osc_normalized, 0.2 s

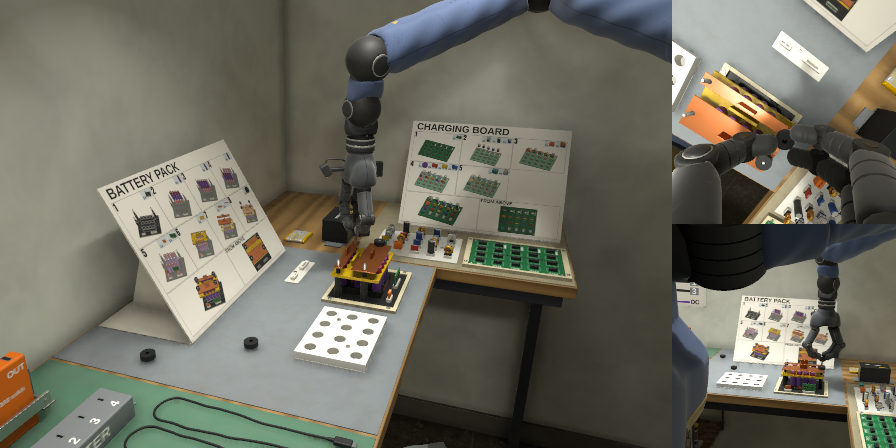R 725 -419 902, 1 0 -100, 51 -86 0, 12, tips 0 -19 159, 15 16 160, -15 15 160. Base. Camera 459 615 1320, 27 -90 -35, -96 -30 1

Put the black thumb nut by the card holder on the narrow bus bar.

[0.002, 0.002, -0.007, 0.000, 0.000, 0.000, 1.00, 0.000, 0.000, 0.000, 0.000, 0.000, 0.000, 0.000, 0.000, 0.000, 0.000, 0.000, 0.000]
